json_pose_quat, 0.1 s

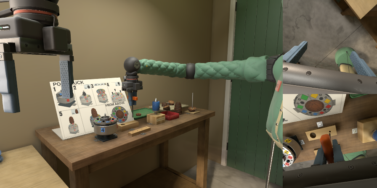R 802 -140 137, 0 0 -100, -50 -87 0, 15. L 705 567 294, 0 0 -100, 0 -100 0, 110. Base. Camera 447 827 350, 30 -94 -16, -95 -30 -1
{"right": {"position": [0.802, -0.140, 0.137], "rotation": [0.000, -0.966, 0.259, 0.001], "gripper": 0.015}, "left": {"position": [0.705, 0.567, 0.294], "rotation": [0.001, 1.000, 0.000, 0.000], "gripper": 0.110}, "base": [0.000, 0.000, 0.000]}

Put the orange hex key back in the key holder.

{"right": {"position": [0.801, -0.140, 0.127], "rotation": [0.000, -0.966, 0.259, 0.002], "gripper": 0.006}}
